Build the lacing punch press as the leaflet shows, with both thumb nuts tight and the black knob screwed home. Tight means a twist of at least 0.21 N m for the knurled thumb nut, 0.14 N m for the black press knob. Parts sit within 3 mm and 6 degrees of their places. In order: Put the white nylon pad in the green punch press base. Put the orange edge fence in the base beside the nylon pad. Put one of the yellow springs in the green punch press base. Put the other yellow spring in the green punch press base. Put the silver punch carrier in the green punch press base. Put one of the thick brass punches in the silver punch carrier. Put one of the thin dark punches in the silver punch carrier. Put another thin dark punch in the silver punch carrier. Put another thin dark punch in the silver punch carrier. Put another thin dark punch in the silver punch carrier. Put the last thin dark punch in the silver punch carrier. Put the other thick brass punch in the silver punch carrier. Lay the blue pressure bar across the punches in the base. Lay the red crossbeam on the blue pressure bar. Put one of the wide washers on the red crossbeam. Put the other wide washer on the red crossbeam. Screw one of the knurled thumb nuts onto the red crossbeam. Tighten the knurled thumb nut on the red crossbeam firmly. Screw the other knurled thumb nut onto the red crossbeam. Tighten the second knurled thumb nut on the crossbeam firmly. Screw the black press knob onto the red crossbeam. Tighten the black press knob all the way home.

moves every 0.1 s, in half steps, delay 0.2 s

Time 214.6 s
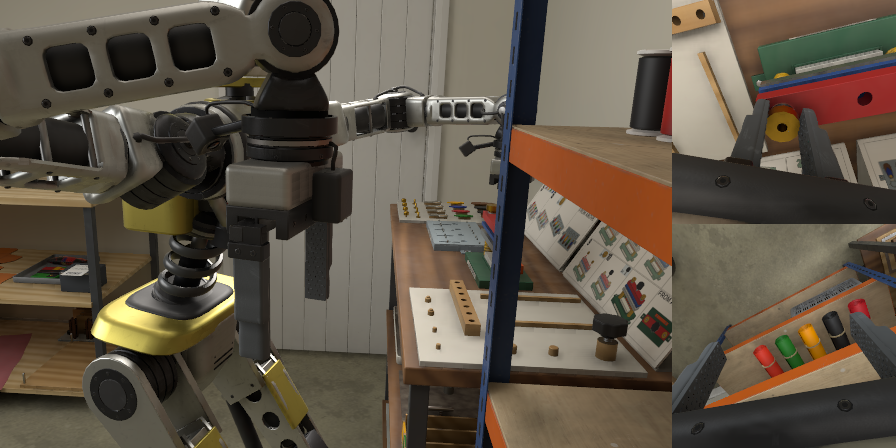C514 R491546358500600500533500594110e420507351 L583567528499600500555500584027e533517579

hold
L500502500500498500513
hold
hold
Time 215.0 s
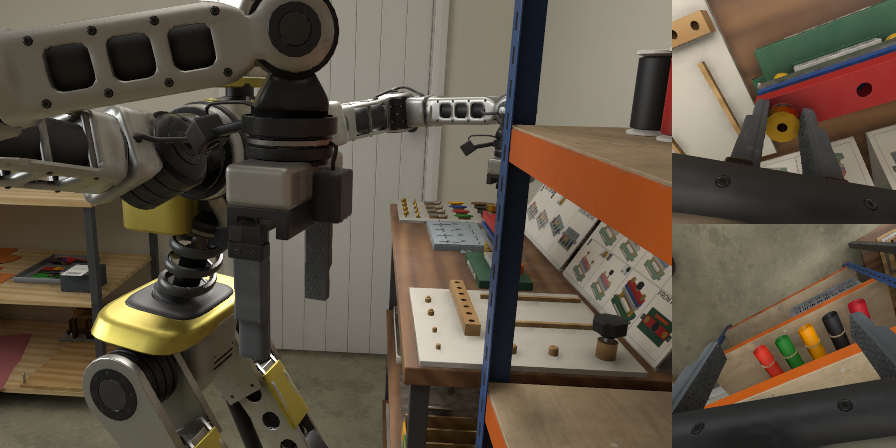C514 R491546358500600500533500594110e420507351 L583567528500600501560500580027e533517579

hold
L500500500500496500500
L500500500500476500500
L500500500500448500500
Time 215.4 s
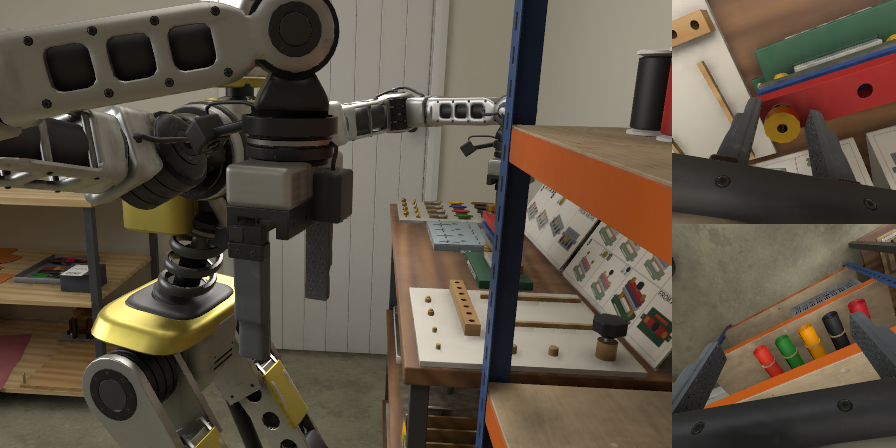C514 R491546358500600500533500594110e420507351 L583568528500600501559500580040e533517579

L500500500500418500500
L502500499500394500500
L502500499500382500500e498496501
L502500499500380500500
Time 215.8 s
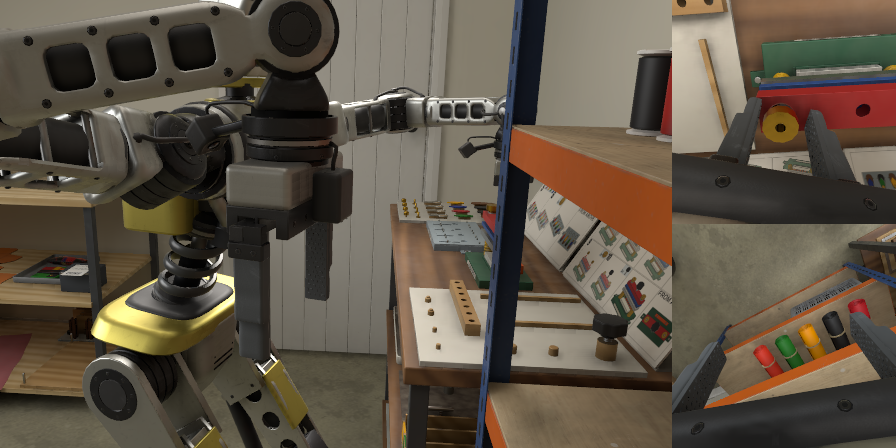C514 R491546358500600500533500594110e420507351 L583568528499600500527500596040e533517579

L502498499502380499500
L500500500502380499500
L500500500499382498500e497496502
L500500500499382498500
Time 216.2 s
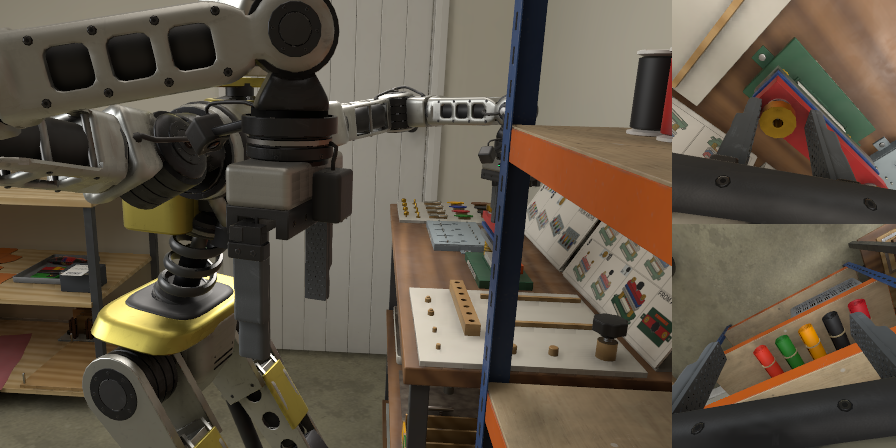C514 R491546358500600500533500594110e420507351 L584568527499600501443499582040e534517579

L502498499500380500500
L502500499500380500500
L502500499500380500500e498496501
L500500500500380500500
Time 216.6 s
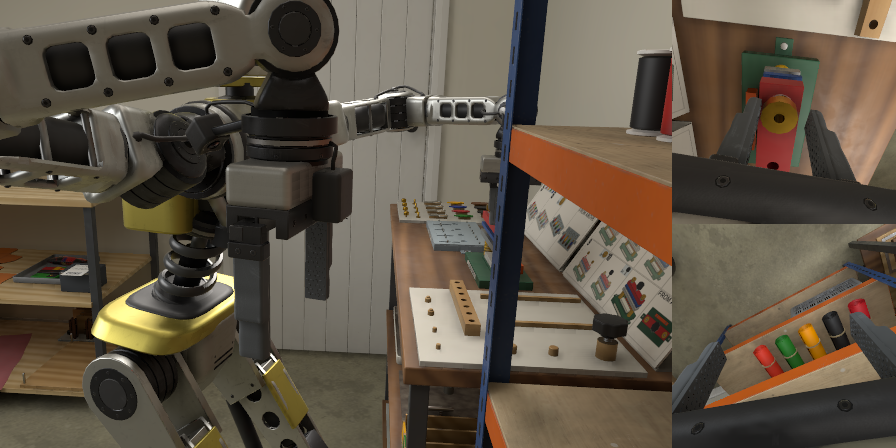C514 R491546358500600500533500594110e420507351 L584567527500600500400500509040e534517579

L502500499500380500500
L502500499500380500500
L502500499502382499500e498496501
L500500500502382499500
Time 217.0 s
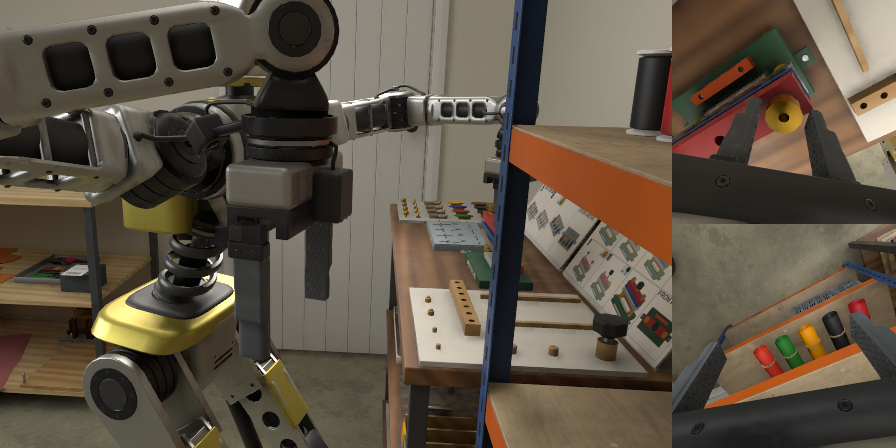C514 R491546358500600500533500594110e420507351 L584567527499600500423500436040e534516579

L500500497500380500500
L500500500500380500500
L500500500500380500500e498496501
L502500499500380500500
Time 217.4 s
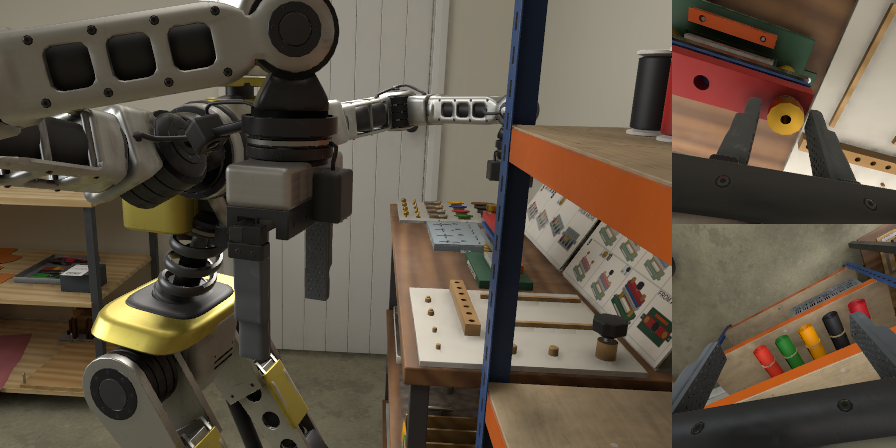C514 R491546358500600500533500594110e420507351 L584567527500600500511500401040e534516578

L502500499500380500500
L502500499502380499500
L500500500502380499500e500492497
L499500498500386500500
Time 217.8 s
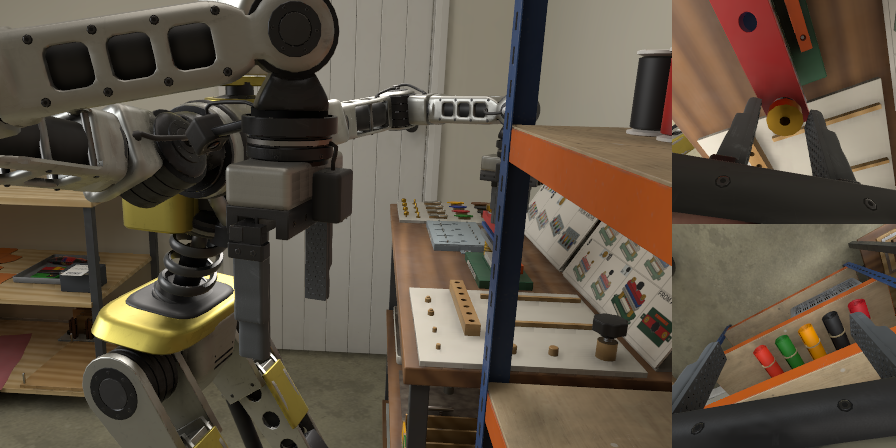C514 R491546358500600500533500594110e420507351 L585567527499600500584500446040e534516578

L502498499499406498500
L502500499499432498460
L500500500498462501500
hold
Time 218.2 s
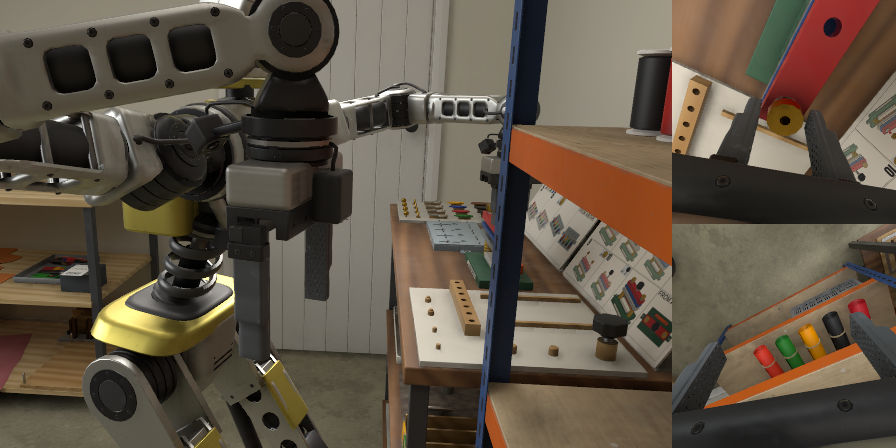C514 R491546358500600500533500594110e421507350 L585567527500600500597500524040e534515578

L500500500500498500500
L500500500500504500500
L500500500500526500500
L500500500500552500500
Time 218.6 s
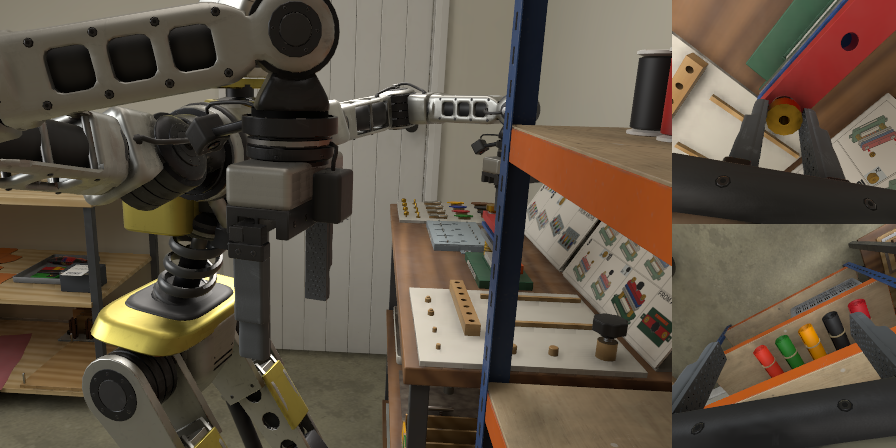C514 R491546358500600500533500594110e421507350 L585567527500600500592500540028e534515578

L500500500500582500500
L500500500500606500500
L500500500500618500500e500498500
L500500500500620500500
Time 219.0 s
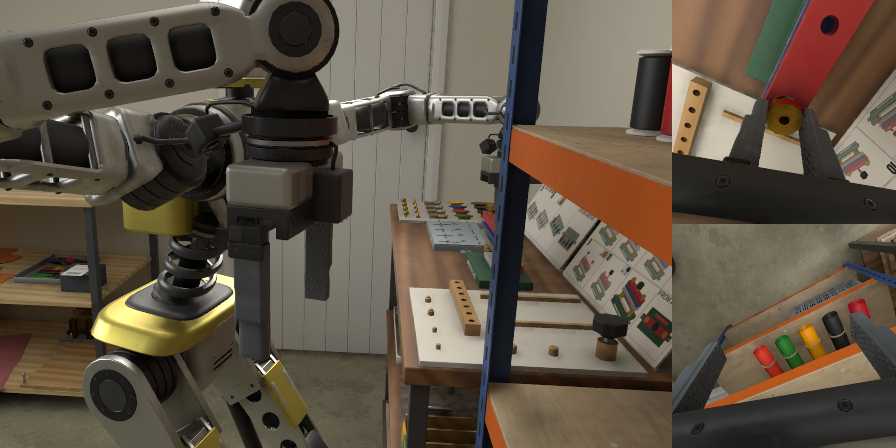C514 R491546358500600500533500594110e421507350 L585567527500600500600500505028e534516578

L500500500500620500500
L500500500500618500500
L500500500502618499500e498498501
L502500499500620500500
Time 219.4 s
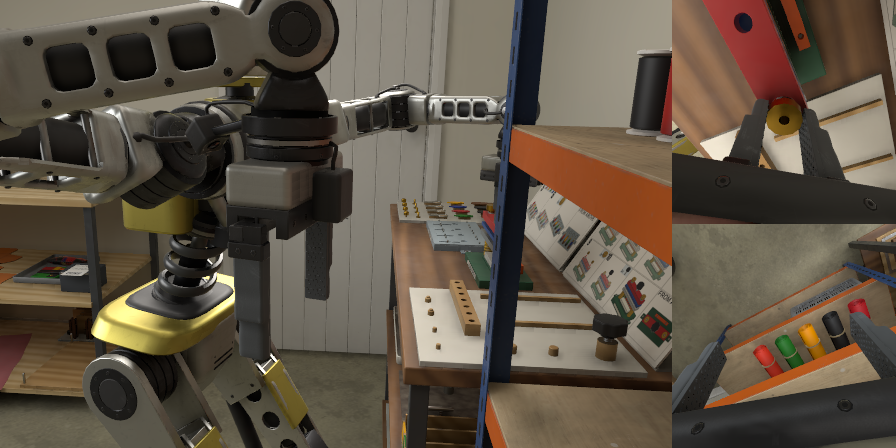C514 R491546358500600500533500594110e420507350 L585567527500600500568500426028e534516578

L502500499500620500500
L502500499500620500500
L502500499499620498500e498498501
L502500499499620498500
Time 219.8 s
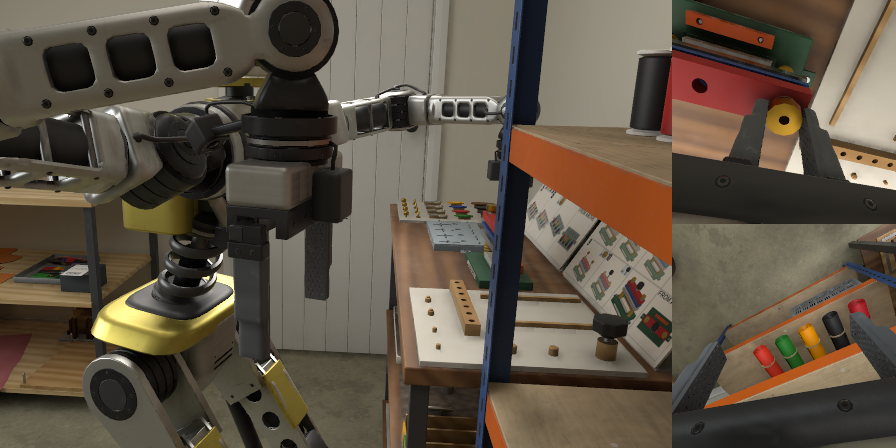C514 R491546358500600500533500594110e420507350 L584567527499600500486500401028e534516578

L502500499500620500500
L499500498500620500500
L500500500500620500500
L500500500500620500500e498498501
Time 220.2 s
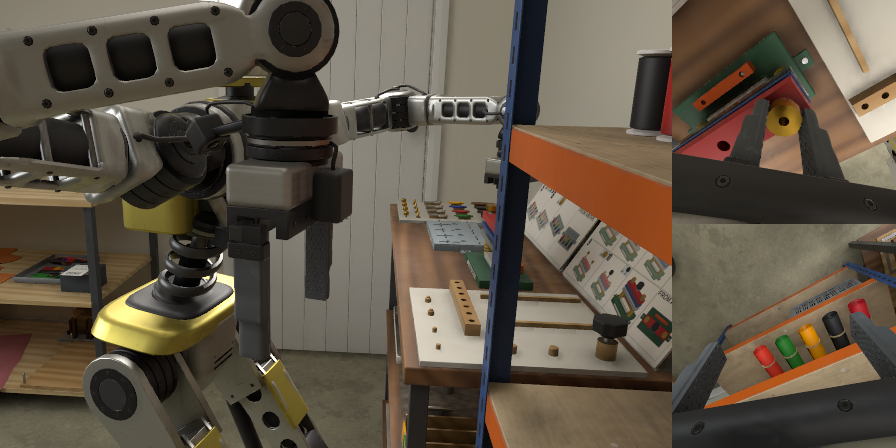C514 R491546358500600500533500594110e420507350 L585567527500600500415500448027e534516578

L500500500500620500500
L500500500500620500500
L500500500500620500500
L500500500502620499500
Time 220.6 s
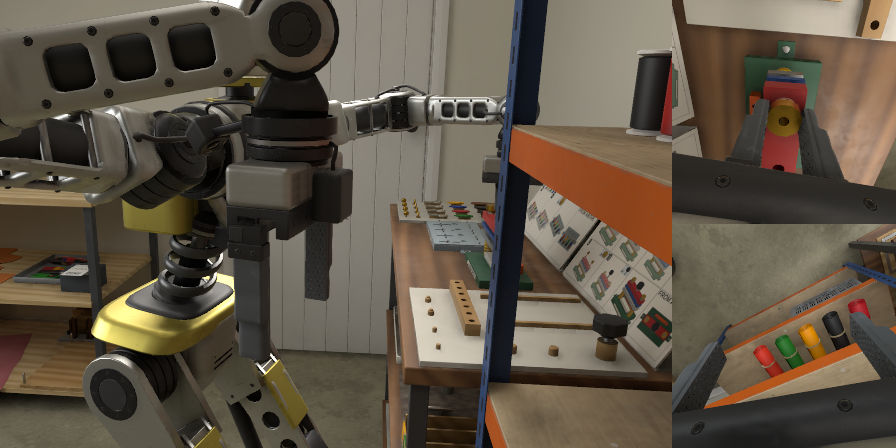C514 R491546358500600500533500594110e420507350 L585568527500600500406500533027e534516578

L500500500500620500500e498498501
L502500499500620500500
L502500499502620499500
L502500499500616500500
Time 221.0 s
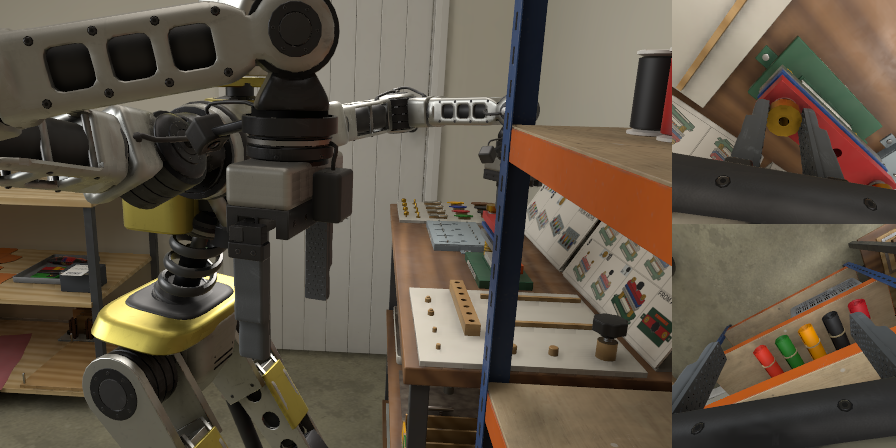C514 R491546358500600500533500594110e420507350 L585568527500600500466500594027e534517578

L502500499500594500500e498498501
L502500499500568500500
L502500499500538500500
hold
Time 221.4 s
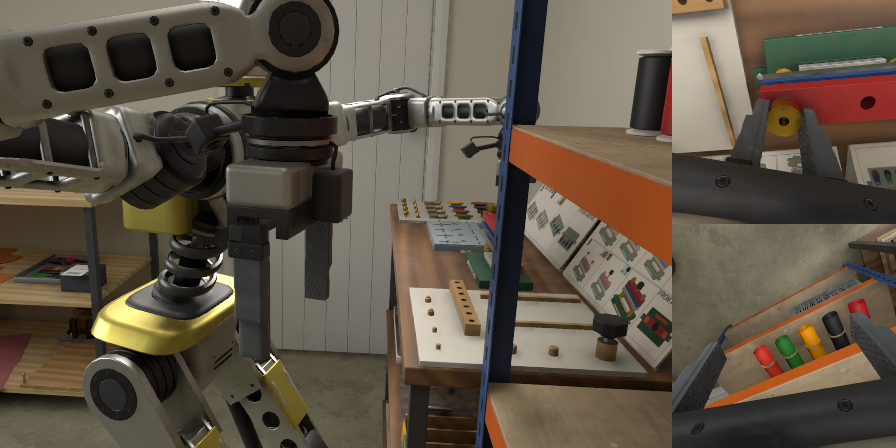C514 R491546358500600500533500594110e421507350 L585568527500600500545500589027e534517578

hold
hold
L502500499500500500513
hold
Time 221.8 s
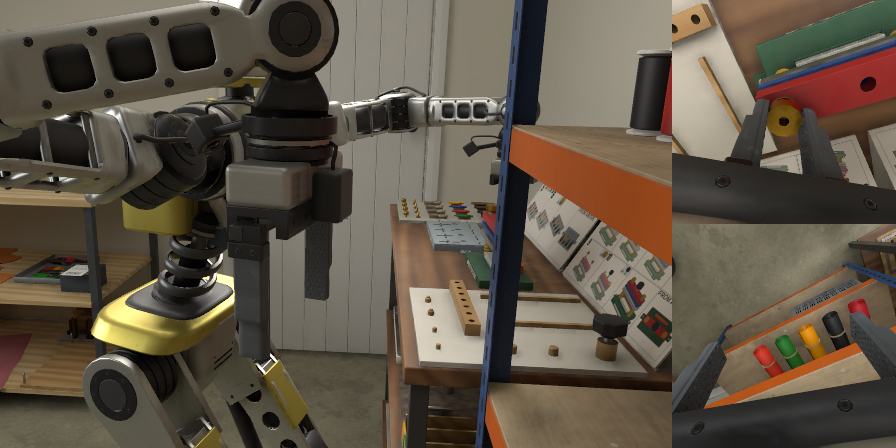C514 R491546358500600500533500594110e421507350 L585568527499600500560500580027e534517578

hold
hold
L500502500500486500500
L500502500500462500500
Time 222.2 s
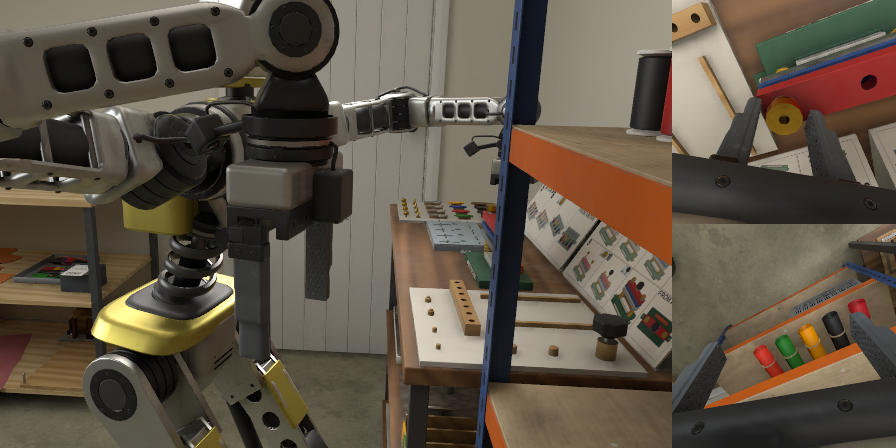C514 R491546358500600500533500594110e421507350 L585568527500600500560500580040e534517578

L500500500500432500500
L498498501500404500500
L498500501500388500500e497494502
L500500500500382500500
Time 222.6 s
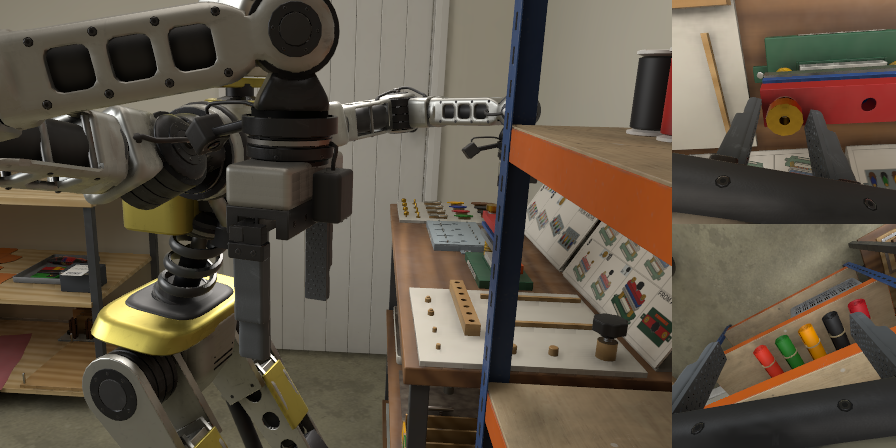C514 R491546358500600500533500594110e421507350 L585568527500600500527500596040e534517578

L502500499500380500500
L500500500500380500500
L500500500500380500500
L500500500500380500500e497496502
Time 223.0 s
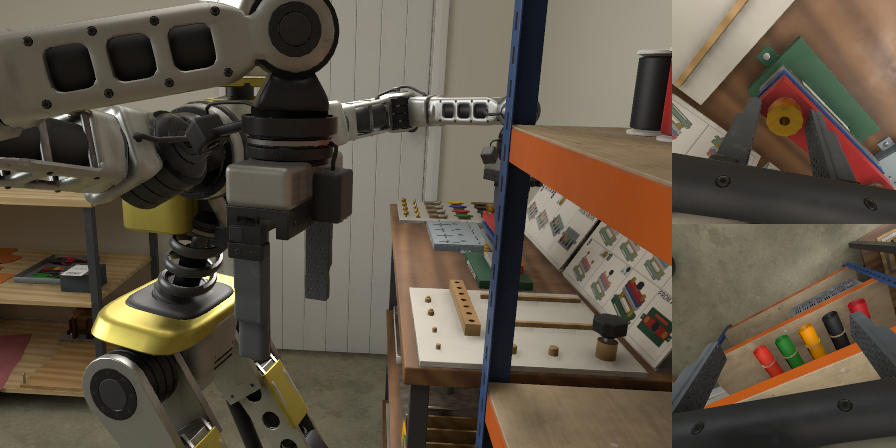C514 R491546358500600500533500594110e420507350 L585568527500600500444500583040e534517578

L500500500500380500500
L499500498500382500500
L499500498500382500500
L500500500500380500500e497494502
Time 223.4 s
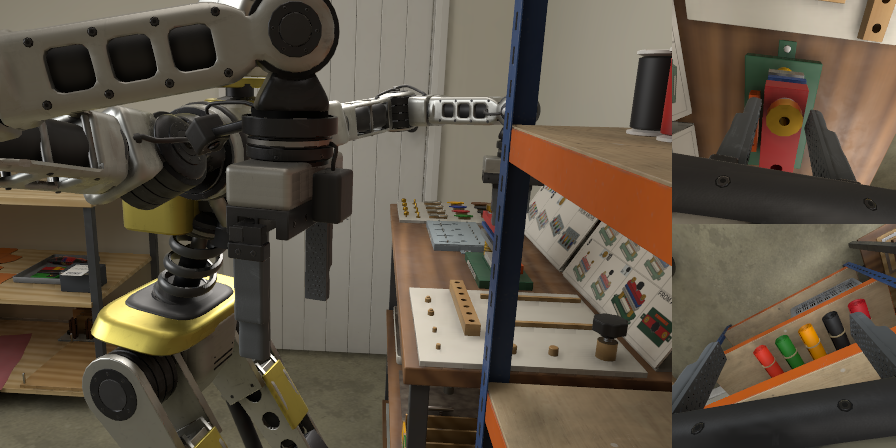C514 R491546358500600500533500594110e421507350 L585568527500600500400500508040e534516578

L500500500500380500500
L500500500500380500500
L500500500500380500500
L501500502500380500500
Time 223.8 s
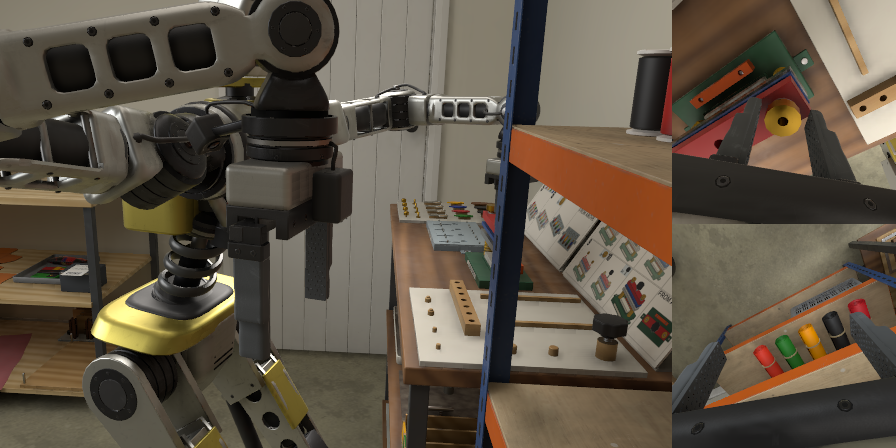C514 R491546358500600500533500594110e421507350 L585568527500600500430500428040e534516578

L500500500500380500500
L500500500500380500500e498496501
L500500500500382500500
L500500500500382500500
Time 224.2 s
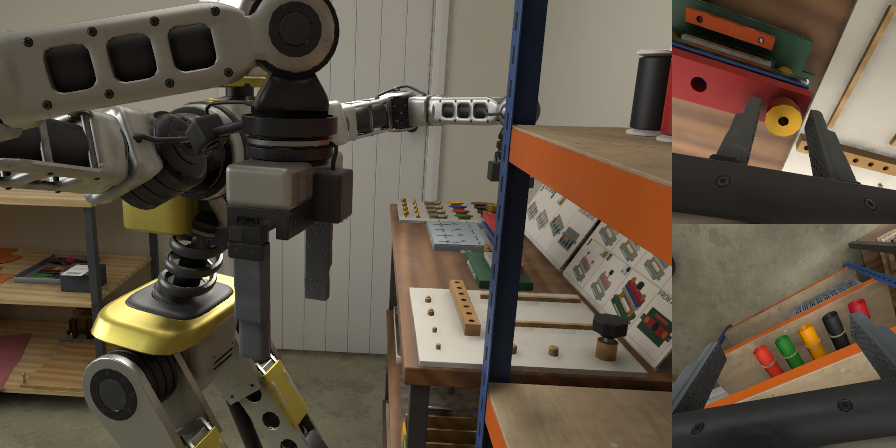C514 R491546358500600500533500594110e421507350 L585568527500600500512500401040e534516578

L500500500500380500500e498498501
L500500500500380500500
L500500500500380500500
L500500500500380500500e498496501
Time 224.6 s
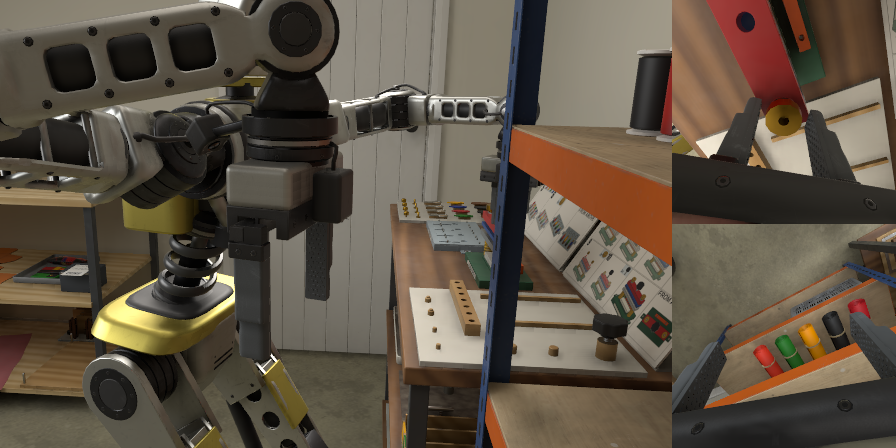C514 R491546358500600500533500594110e421507350 L585568527500600500584500446040e534516578

L500500500500394500500
L500500500500418500500
L500500500498448501460
L500500500498476501500
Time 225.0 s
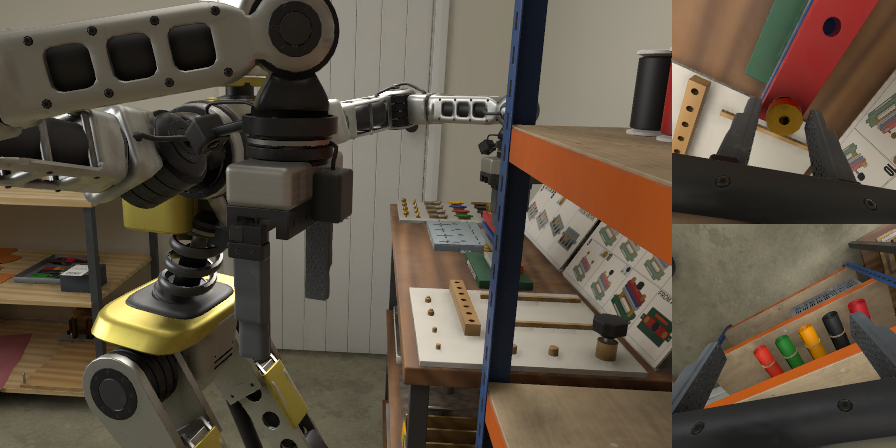C514 R491546358500600500533500594110e421507350 L585568527500600500599500517040e534515578

hold
hold
L500500500500514500500
L500500500500538500500
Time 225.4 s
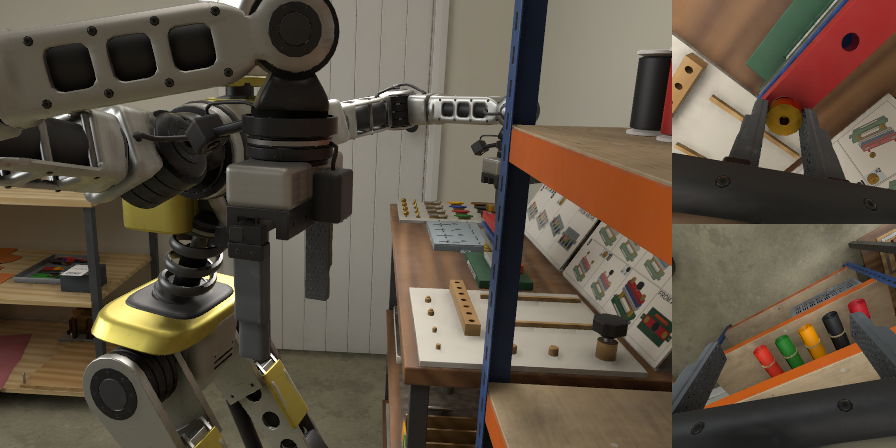C514 R491546358500600500533500594110e420507350 L585568527500600500592500540028e534515578

L500500500500568500500
L500500500500596500500e498498501
L500500500500612500500
L500500500502618499500
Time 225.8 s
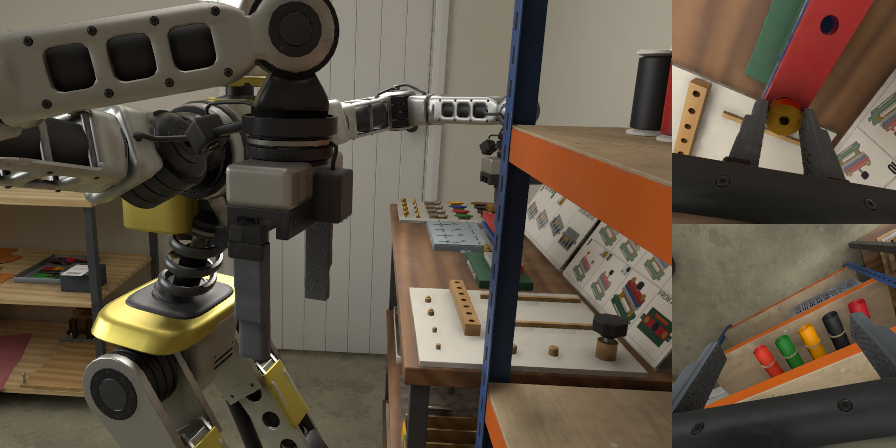C514 R491546358500600500533500594110e420507350 L585568527500600500600500505028e534516578

L500500500502620499500
L500500500500620500500e498498501
L500500500500620500500
L502500499500620500500
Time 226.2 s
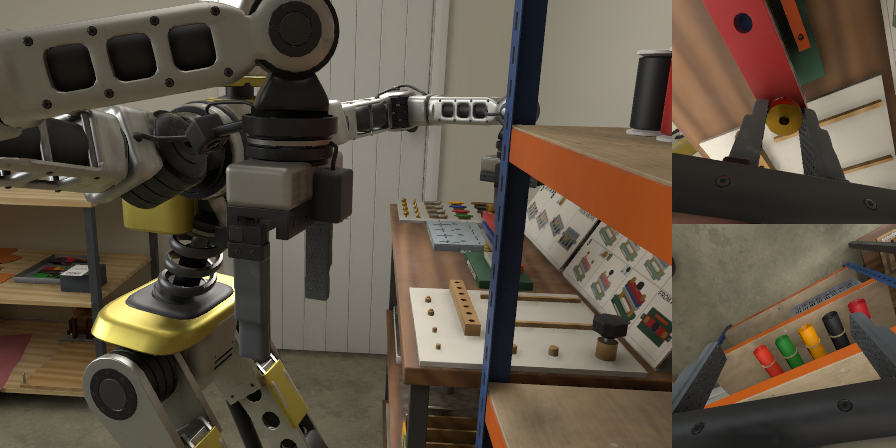C514 R491546358500600500533500594110e421507350 L585568527500600500568500426028e534516578

L502500499500620500500
L502500499500620500500
L502500499499620498500e497498502
L502500499499620498500
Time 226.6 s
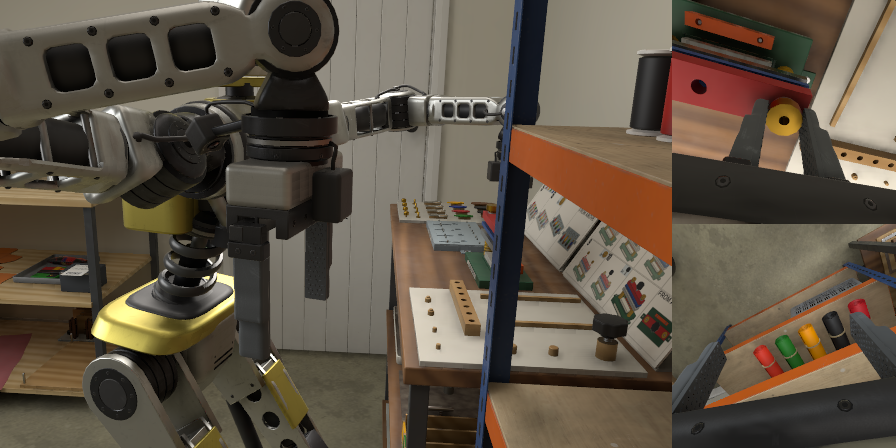C514 R491546358500600500533500594110e421507350 L584568527499600500486500401028e534516578

L502500499500620500500
L502500499500620500500
L500500497500620500500
L500500497499618498500e498498501
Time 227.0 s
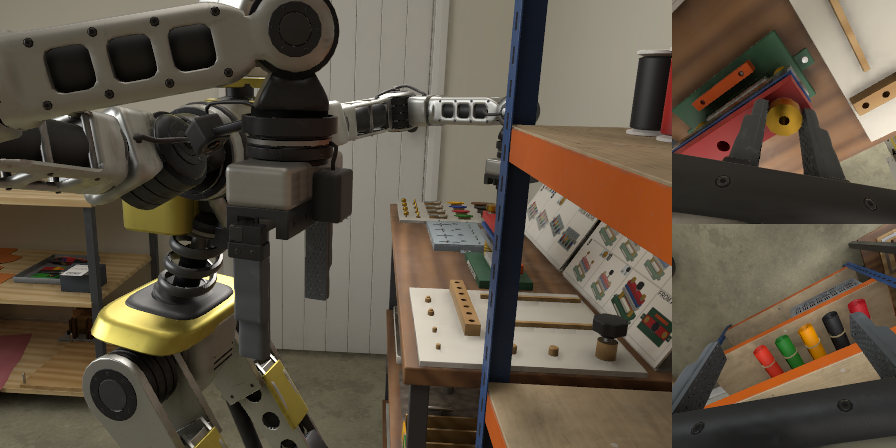C514 R491546358500600500533500594110e421507350 L585568527500600500421500439028e534516578

L500500497499620498500
L500500497500620500500
L500500500500620500500
L500500500500620500500e498498501
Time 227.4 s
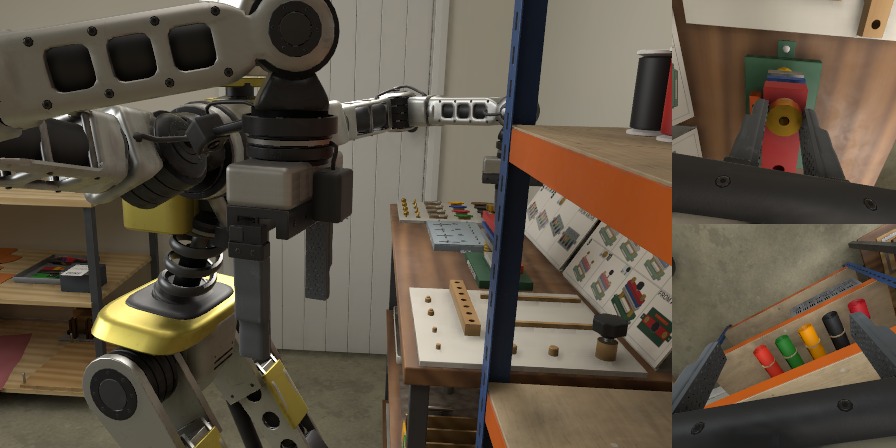C514 R491546358500600500533500594110e421507350 L585568527500600500406500534028e534517578

L500500500500620500500
L502500499500620500500
L502500499500620500500
L502500499500620500500
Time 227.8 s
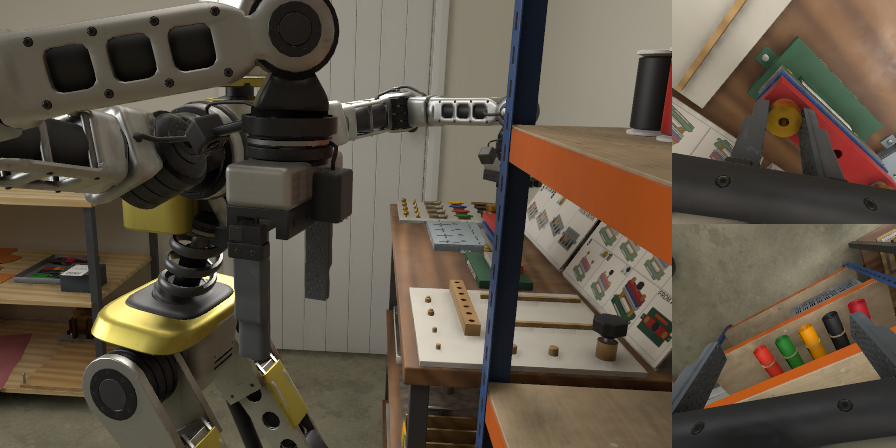C514 R491546358500600500533500594110e421507350 L584568527500600500467500594027e534517578

L502500499500606500500e498498501
L502500499500582500500
L502500499500552500500
L502500499500524500500
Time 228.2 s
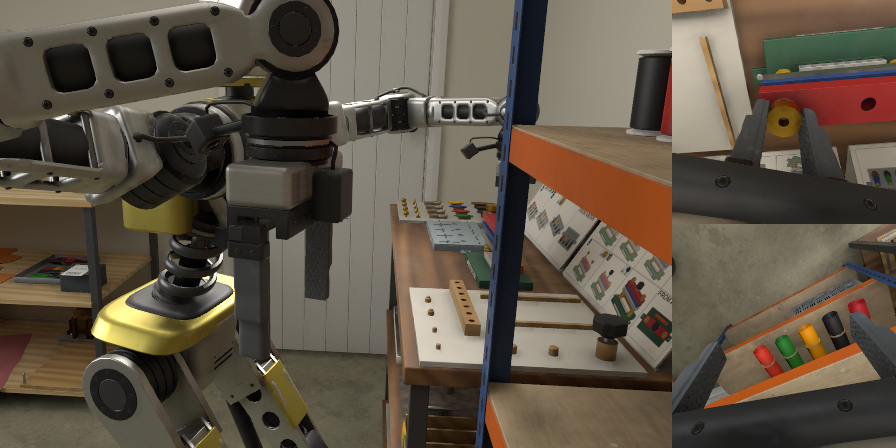C514 R491546358500600500533500594110e421507350 L584568527500600500545500589027e534517578

hold
hold
L502500499500500500513
hold
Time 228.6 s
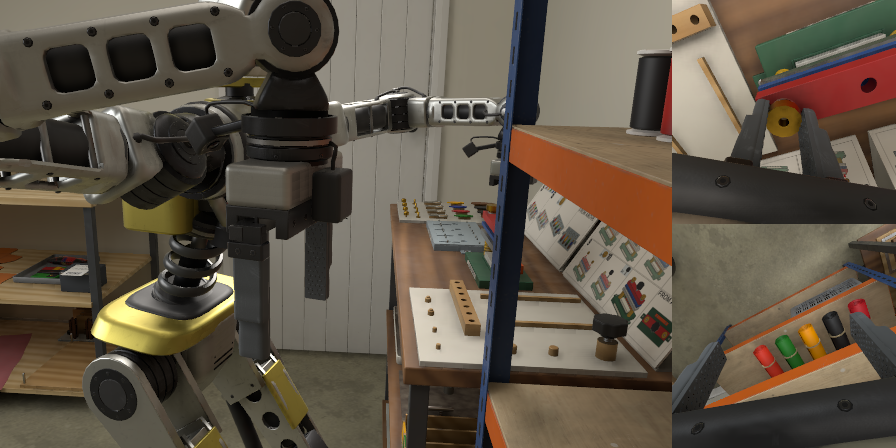C514 R491546358500600500533500594110e421507350 L584568527500600500560500580027e534517578

hold
hold
L500500500500494500500
L500500500500474500500
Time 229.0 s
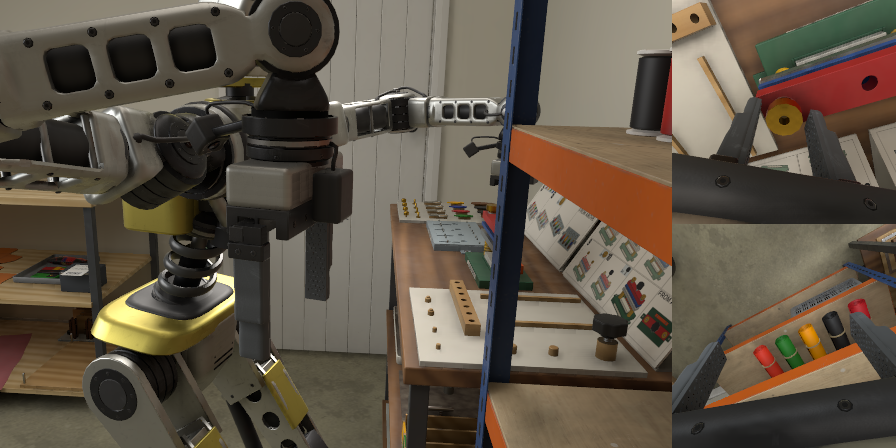C514 R491546358500600500533500594110e421507350 L585568527500600500560500580040e534517578

L500500500500450500500
L500500500500418500500
L500500500500394500500e497494502
L500500500500382500500
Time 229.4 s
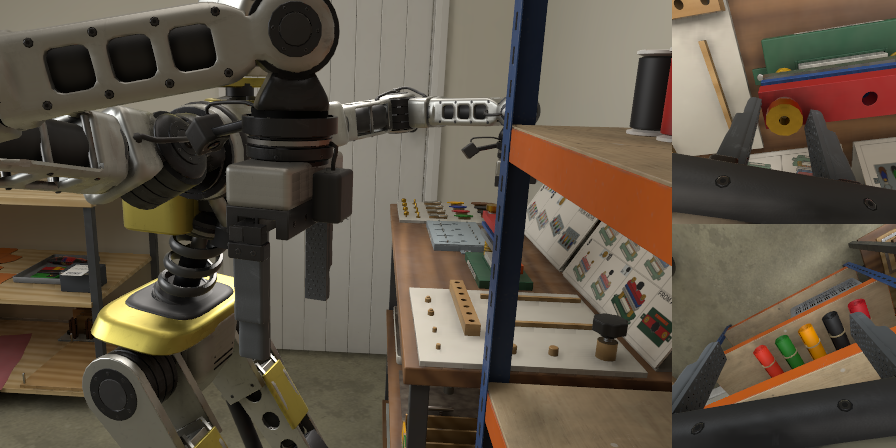C514 R491546358500600500533500594110e421507350 L585568527500600500544500590040e534517578

L499500498500380500500
L500500500500380500500
L500500500500380500500
L500500500500380500500e497494502
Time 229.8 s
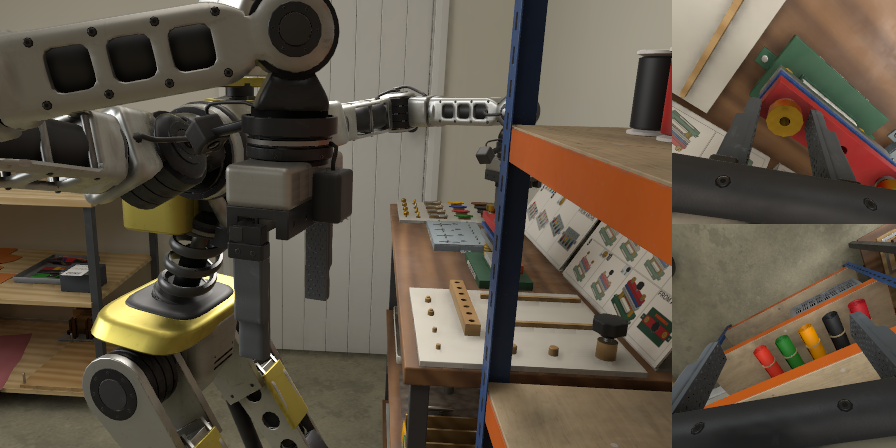C514 R491546358500600500533500594110e421507350 L585568527500600500463500593040e534517578

L500500500500382500500
L500500500499382498500
L500502500500380500500
L500500500500380500500
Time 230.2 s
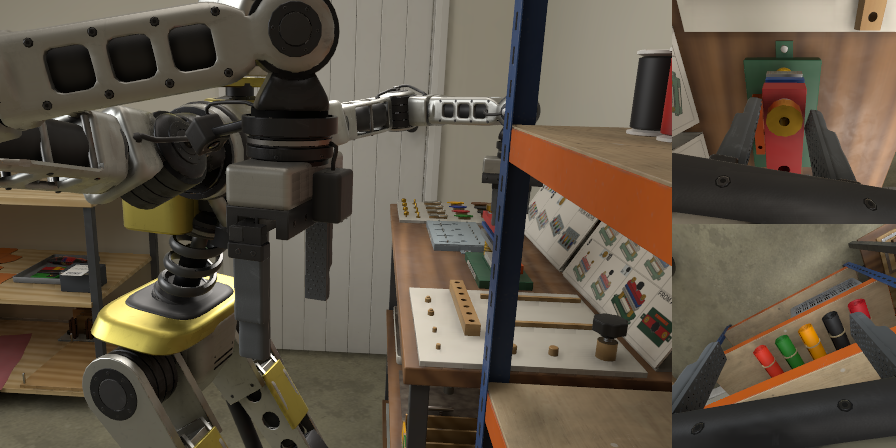C514 R491546358500600500533500594110e421507350 L585568527500600500402500520040e534516578

L500498500500380500500e497494502
L500500500500380500500
L500500500499380498500
L500500500500380500500
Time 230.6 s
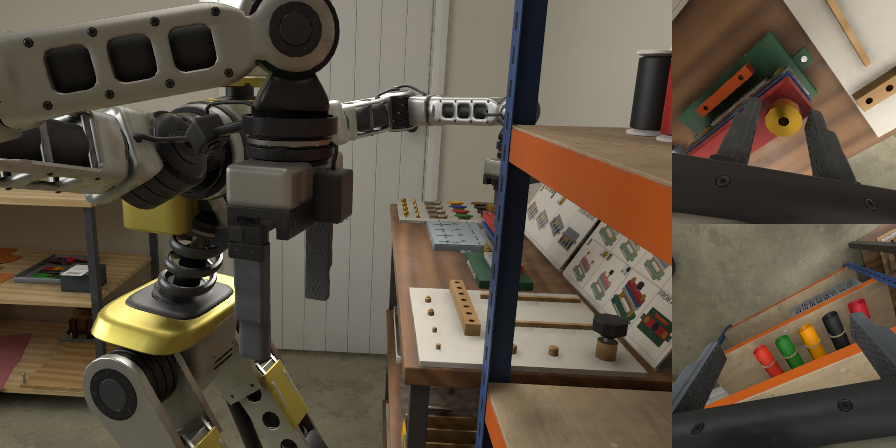C514 R491546358500600500533500594110e421507350 L585568527500600500423500436040e534516578

L500500500500380500500
L500500500500382500500e498496501
L500500500500382500500
L500500500500380500500
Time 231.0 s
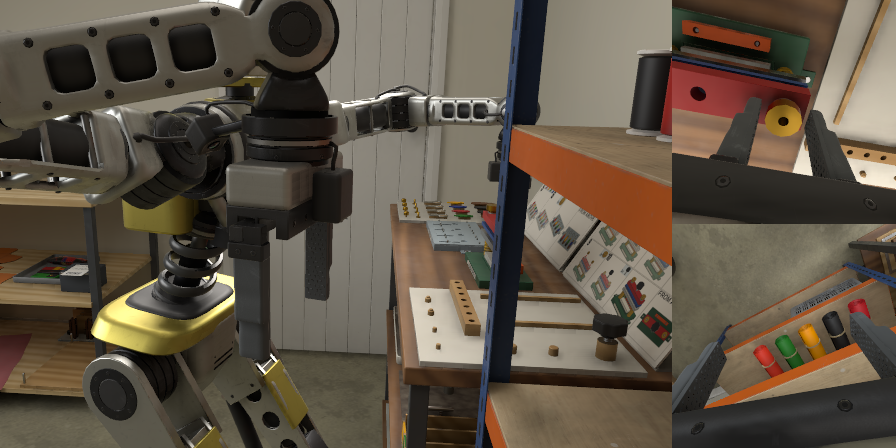C514 R491546358500600500533500594110e421507350 L585568527500600500501500400040e534516578

L500500500500380500500
L500500500500380500500e497496502
L500500500500380500500
L500500500500380500500
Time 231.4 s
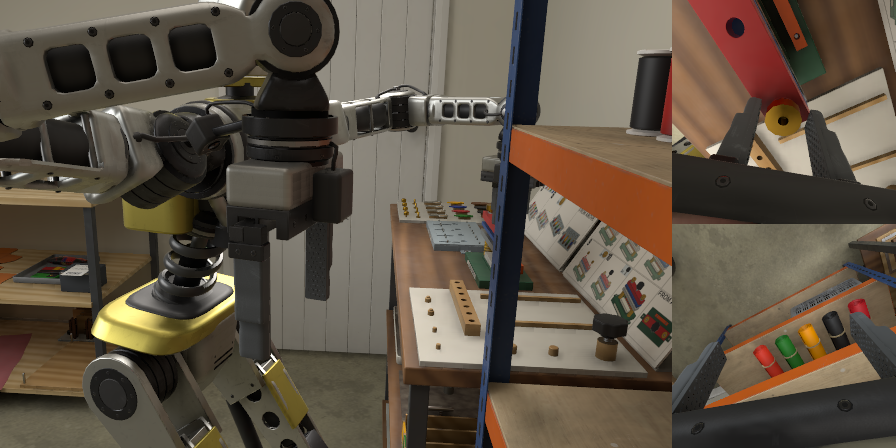C514 R491546358500600500533500594110e421507350 L585568527500600500578500437040e534516578

L500500500500384500500
L500500500500406500500e497494502
L500500500500432500460
L500500500500462500500
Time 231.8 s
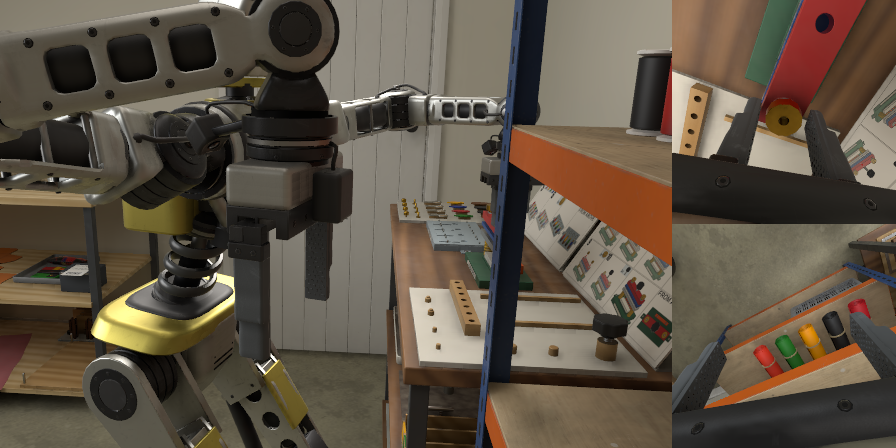C514 R491546358500600500533500594110e421507350 L585568527500600500598500518040e534516578

hold
hold
L500500500500506500500
L500500500500526500500
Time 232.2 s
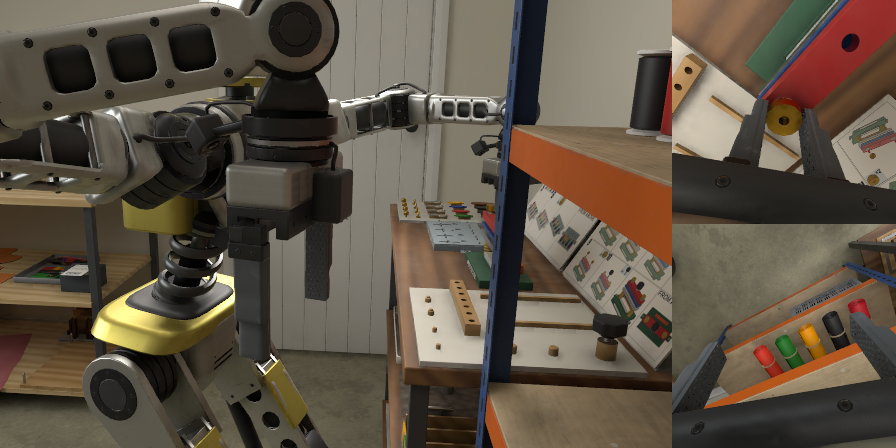C514 R491546358500600500533500594110e421507350 L585568527500600500592500540028e534515578

L500500500500550500500
L500500500500582500500
L500500500500606500500
L500500500500618500500
